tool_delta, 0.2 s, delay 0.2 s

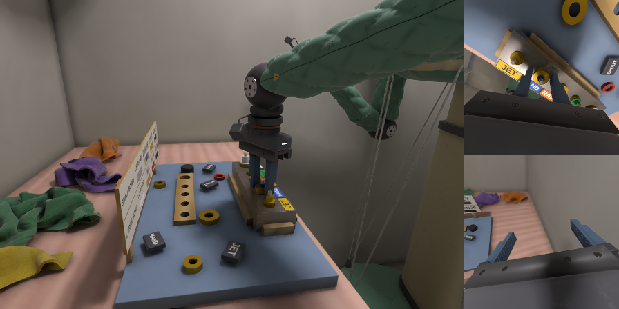R 115 22 1061, -91 37 18, 5 -34 94, 110. L 68 239 521, 0 100 0, -58 0 81, 36. Camera 322, 0 31 95, 100 -1 0

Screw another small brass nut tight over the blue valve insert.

R500500500 L499499499500500402501
